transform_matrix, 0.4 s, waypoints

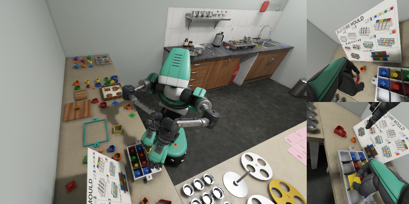R 612 72 63, -2 0 -100, 100 8 -2, 6, tips 15 33 124, 15 63 125, 7 44 63, -10 41 57, -22 42 51. L 737 162 185, 0 0 -100, -100 -1 0, 16, tips 15 -25 124, 15 -68 126, 6 -43 74, -10 -40 66, -21 -39 59. Base. Camera 1048 290 854, -69 -35 -64, -50 86 7
right matrix: -0.084 0.996 -0.021 0.612 0.996 0.084 -0.002 0.072 0.000 -0.021 -1.000 0.063; gripper: 0.006; thumb: 0.015 0.033 0.124; index: 0.015 0.063 0.125; middle: 0.007 0.044 0.063; ring: -0.010 0.041 0.057; little: -0.022 0.042 0.051
left matrix: 0.006 -1.000 -0.004 0.737 -1.000 -0.006 0.004 0.162 -0.004 0.004 -1.000 0.185; gripper: 0.016; thumb: 0.015 -0.025 0.124; index: 0.015 -0.068 0.126; middle: 0.006 -0.043 0.074; ring: -0.010 -0.040 0.066; little: -0.021 -0.039 0.059
base: 0.000 0.000 0.000

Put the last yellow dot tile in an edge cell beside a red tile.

right matrix: -0.089 0.996 -0.007 0.616 0.996 0.090 0.005 0.077 0.006 -0.006 -1.000 0.060; gripper: 0.000; thumb: 0.016 0.043 0.121; index: 0.017 0.053 0.122; middle: 0.006 0.044 0.063; ring: -0.010 0.044 0.055
left matrix: 0.004 -1.000 -0.002 0.738 -1.000 -0.004 0.000 0.163 0.000 0.002 -1.000 0.192; gripper: 0.015; thumb: 0.016 -0.026 0.124
